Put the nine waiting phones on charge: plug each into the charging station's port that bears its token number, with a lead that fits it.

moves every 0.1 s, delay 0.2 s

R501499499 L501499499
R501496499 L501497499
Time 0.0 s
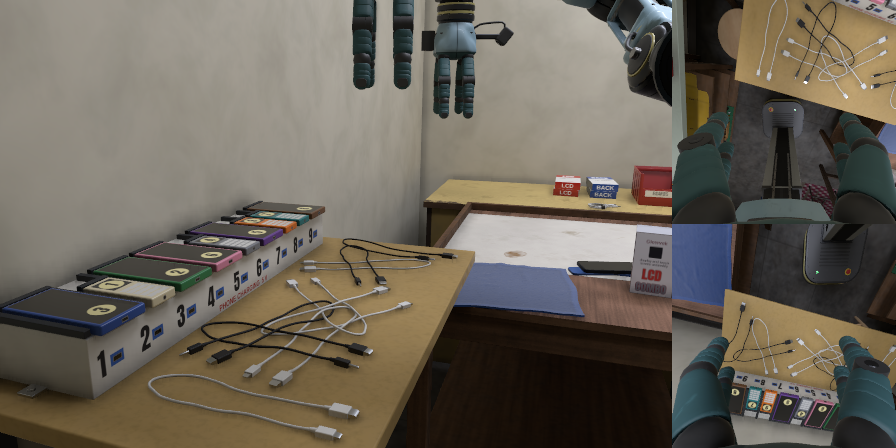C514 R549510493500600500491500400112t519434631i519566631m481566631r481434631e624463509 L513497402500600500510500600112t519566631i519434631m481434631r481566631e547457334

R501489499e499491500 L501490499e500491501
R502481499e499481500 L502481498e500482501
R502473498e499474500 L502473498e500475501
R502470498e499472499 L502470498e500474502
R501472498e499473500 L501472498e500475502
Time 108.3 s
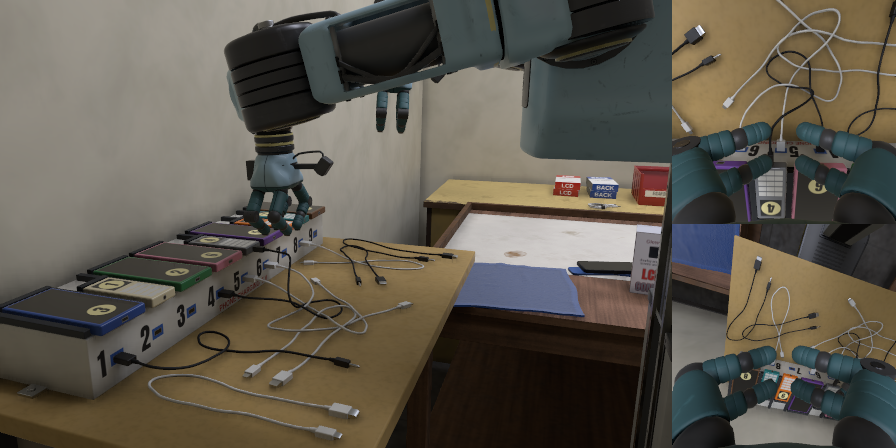C514 R526525514495600500500500400013t519486609i519515609m481514609r481486609e592482555 L480557466504600499466500406020t519517609i519482609m481482609r481518609e488497391

R497535495501451498500e491506499 L509455439500500502500t500497499i500504498m500505498r500495498
R496535494502451499500e488508498 L509455439500500503500t500501501i500499501m500499501r500501501
R496535493502451499500 L510456439500501502500t500500501i500500501m500500501r500501501
R495535492502451500500 L510456439500501503500
R495535491502451500500 L509457441
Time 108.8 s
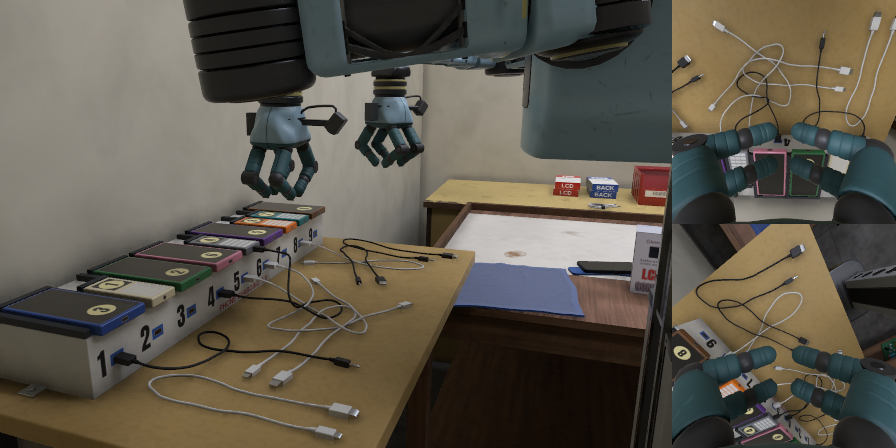C514 R525540512499600499566499425013t519486609i519515609m481514609r481486609e589486555 L483538441498600502465501406011t519514608i519486607m481487608r481513608e486490364

R494536490503451500500 L509459445500500502500
R494537489503454500500 L507468456500500501500
R494538487502459500500 L505477468499500501500
R494541485501470501500 L503487483
R495543483501481501500e481516491
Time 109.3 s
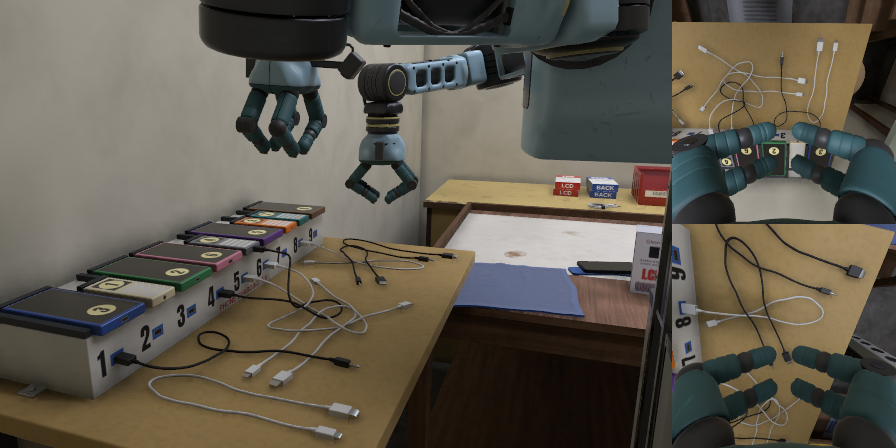C514 R522556509501600502599500489013t519486609i519515609m481514609r481486609e583492553 L486520417493600504464501407013t519514609i519486609m481486609r481515609e494483341

R497539484 L501498498
R498531487 L501499499500500500500
R499519491
R501509495500500501500
hold
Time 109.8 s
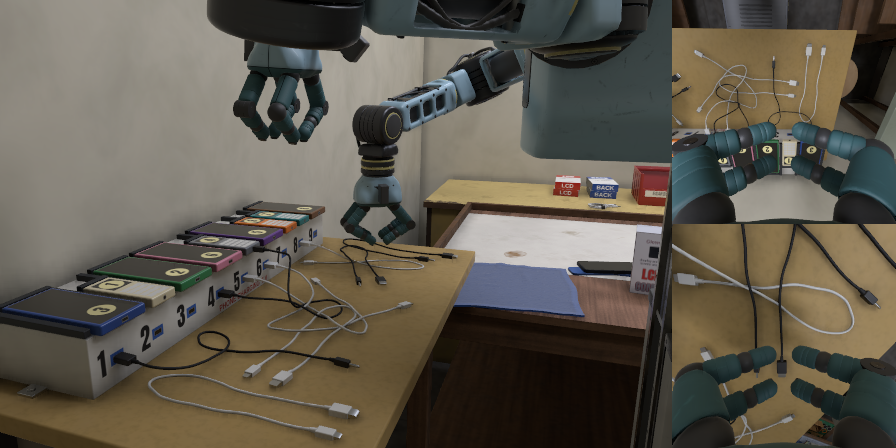C514 R519573503500600503598499517013t519486609i519515609m481514609r481486609e575498549 L486517413493600503464500407013t519514609i519486609m481486609r481515609e496481338

R501500500
hold
hold
hold
hold
L502500501
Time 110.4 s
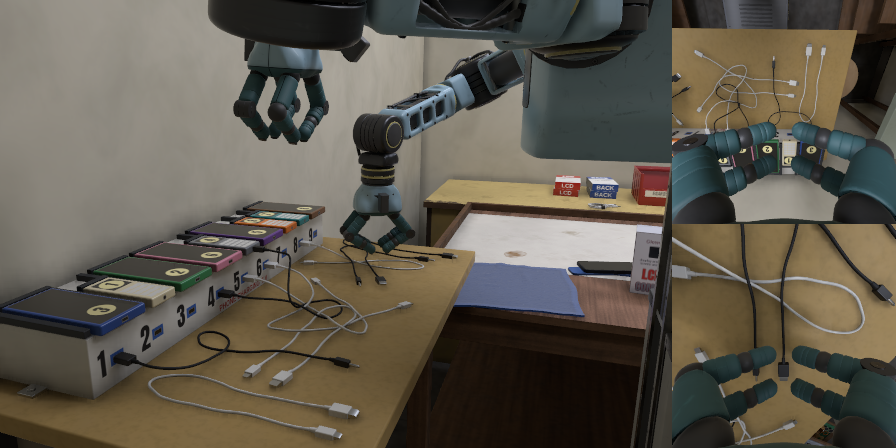C514 R519576501500600503598500518013t519486609i519515609m481514609r481486609e574500549 L486517413493600503464500407013t519514609i519486609m481486609r481515609e496481338

hold
hold
L501499500
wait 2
R501505499
R501511499
R501520499
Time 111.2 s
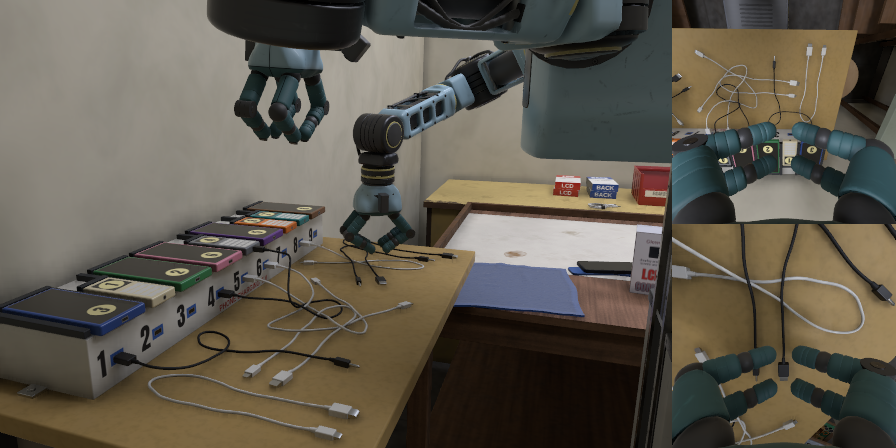C514 R519576501500600503598500517013t519486609i519515609m481514609r481486609e574500549 L486517413493600503464500407013t519514609i519486609m481486609r481515609e496481338

R501525499
R501526499
R501522499
R501515499
R501509500
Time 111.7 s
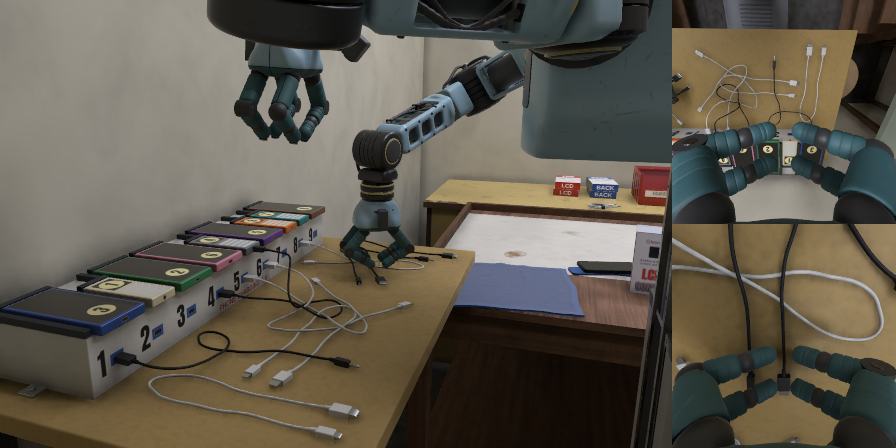C514 R519584501500600503598499517013t519486609i519515609m481514609r481486609e573503547 L486517413493600503464500407013t519514609i519486609m481486609r481515609e496481338

R501504500
hold
hold
Rt500505500i500495500m500496501r500504501
R501501500
Rt500505500i500495500m500496501r500504501
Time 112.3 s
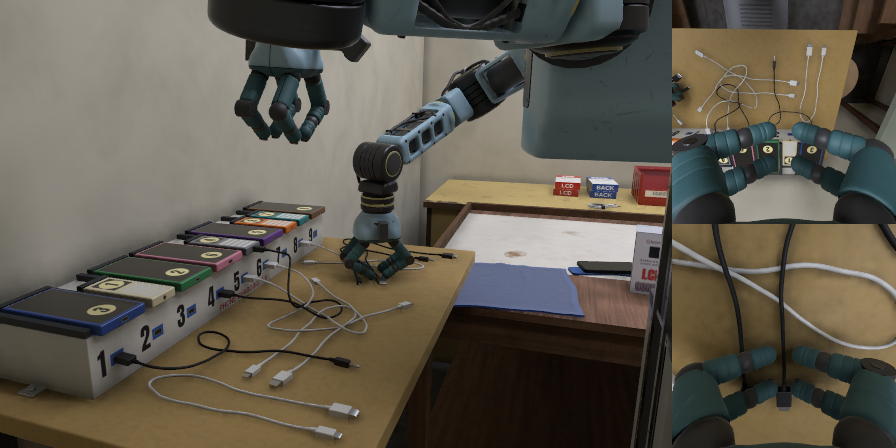C514 R519588501500600503598500518013t519486609i519515609m481514608r481486608e573505546 L487517413493600503464500407013t519514609i519486609m481486609r481515609e496481338

Rt500505500i500495500m500496501r500504501
R501501500t500505500i500495500m500496501r500504501
Rt500504500i500495500m500496501r500504501
Rt500505500i500495500m500501501r500499501
Rt500506499i500494499m500501500r500499500
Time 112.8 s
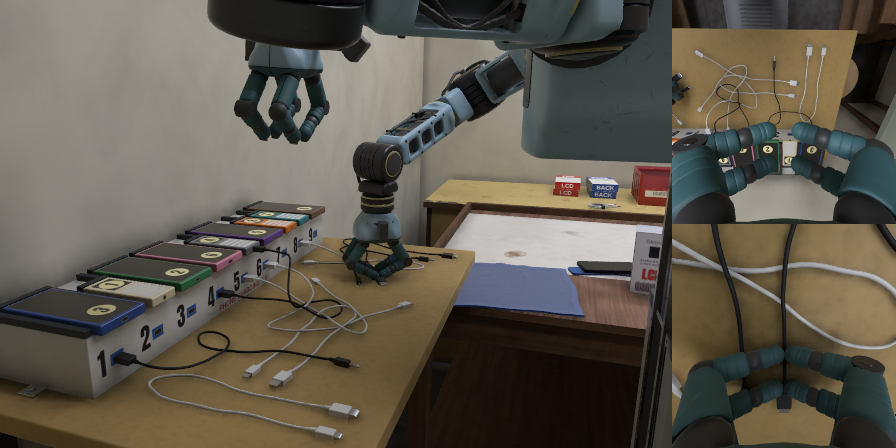C514 R519588501499600503598500518000t519493609i519508609m481508608r481491608e573505546 L487517413493600503464500407013t519514609i519486609m481486609r481515609e496481338

Ri500494499
Rt500504496i500494495m500495497r500505497
Rt500504496i500493495m500494497r500506497
Ri500494495
R501502500
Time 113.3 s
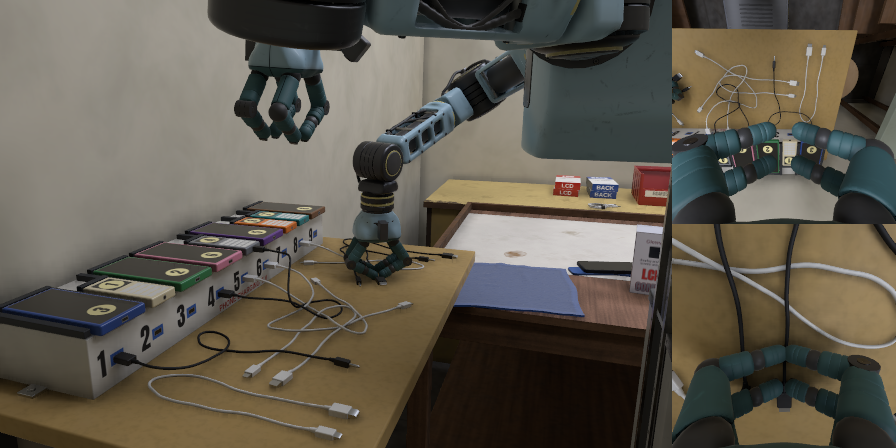C514 R519588501499600503598500517000t519495611i519507611m481508609r481492609e573505546 L487517413493600503464500407013t519514609i519486609m481486609r481515609e496481338

Rm500497498r500503498
hold
hold
hold
R501500500
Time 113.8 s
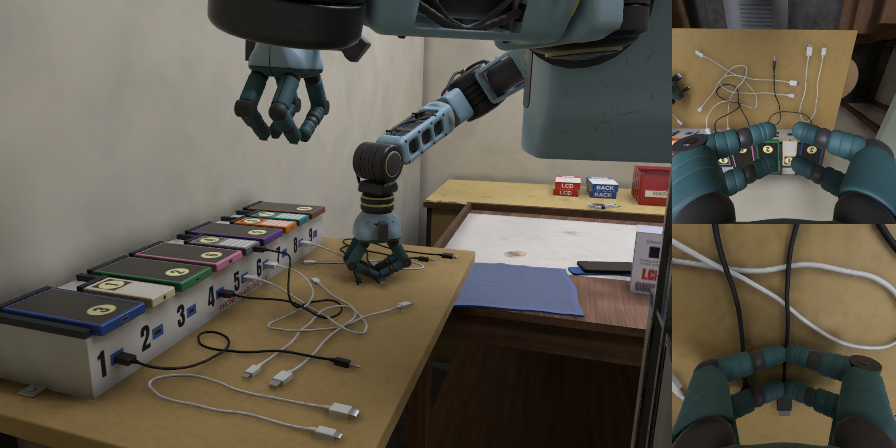C514 R519588501499600503598500518000t519495610i519507610m481506608r481493608e573505546 L487517413493600503464500407013t519514609i519486609m481486609r481515609e496481338

R501496500
R501489500
R501482500
R501480500i500493496m500497498r500503498
R502482500m500496498r500504498
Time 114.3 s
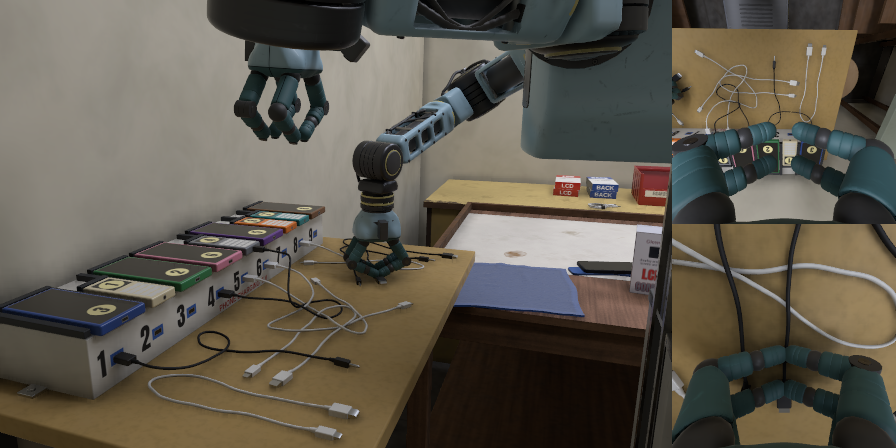C514 R519587501500600503598500517000t519495610i519508610m481506608r481494608e573504547 L486517413493600503464500407013t519514609i519486609m481486609r481515609e496481338

R501488500t500505496i500492495m500496497r500505497
Ri500491494m500495497
Rt500506496m500494496r500506496
Rt500506495i500490493
Rm500493495r500507495
